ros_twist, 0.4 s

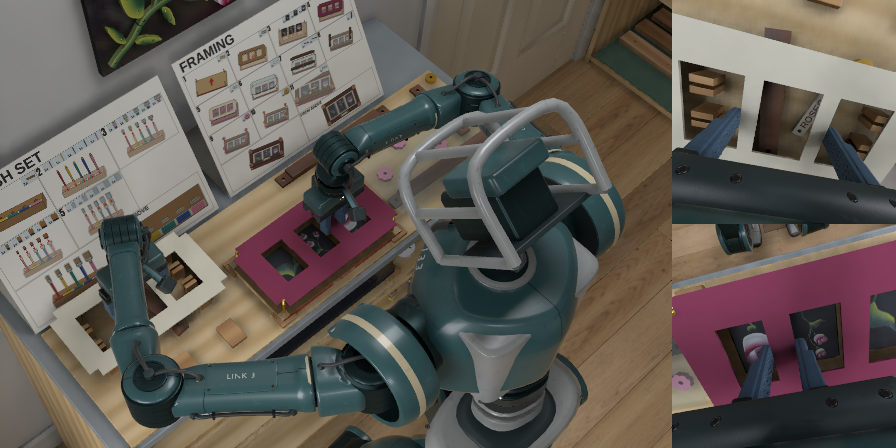R 397 -18 67, -1 0 -100, 0 100 0, 27. L 512 347 51, 1 0 -100, 1 100 0, 96. Base. Camera -326 693 1588, 39 -39 -83, -67 -74 3

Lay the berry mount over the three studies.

right_twist: {linear: {x: -0.003, y: 0.005, z: -0.007}, angular: {x: 0.00, y: 0.00, z: 0.00}}
right_gripper: {position: 0.014}
left_twist: {linear: {x: 0.000, y: 0.000, z: 0.000}, angular: {x: 0.00, y: 0.00, z: 0.00}}
left_gripper: {position: 0.084}
cmd_vel: {linear: {x: 0.000, y: 0.000}, angular: {z: 0.000}}
